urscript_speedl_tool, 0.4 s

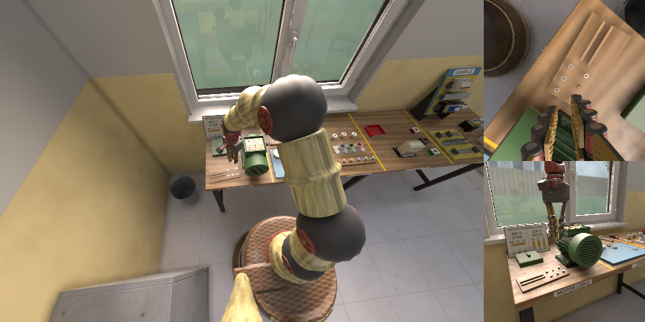R -43 766 472, 0 100 -1, -73 0 69, 17. Camera 950, 0 86 52, 100 0 0

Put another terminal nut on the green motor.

speedl(in_tool([0.031, 0.002, 0.165, 0.01, 0.01, -1.86]), a=5)
rq_move(223)
